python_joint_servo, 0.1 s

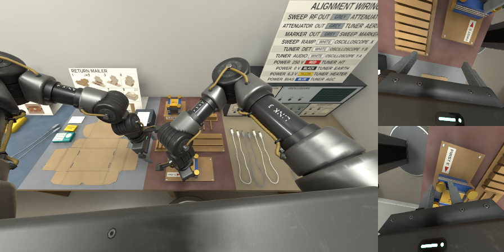R joints 88 -12 -115 119 -69 -13 105, 294 10 89, 0 0 -100, 92 40 0, 34. L joints 98 28 -123 124 -50 -9 85, 404 151 123, -2 -21 -98, -100 8 0, 110. Torso joints 800. Base. Head -4 54. Camera 123 -5 686, 58 -5 -81, -8 -100 0
right.servo_j([1.544, -0.205, -2.009, 2.079, -1.198, -0.232, 1.840])
right.gripper.move(0.034)
left.servo_j([1.703, 0.491, -2.138, 2.169, -0.869, -0.162, 1.486])
left.gripper.move(0.110)
torso.move(0.800)
base.move(0.000, 0.000, 0.000)
head.move(-0.077, 0.944)

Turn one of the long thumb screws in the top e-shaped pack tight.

right.servo_j([1.557, -0.218, -2.043, 2.072, -1.155, -0.232, 1.337])
left.servo_j([1.692, 0.490, -2.142, 2.162, -0.864, -0.170, 1.478])
torso.move(0.804)
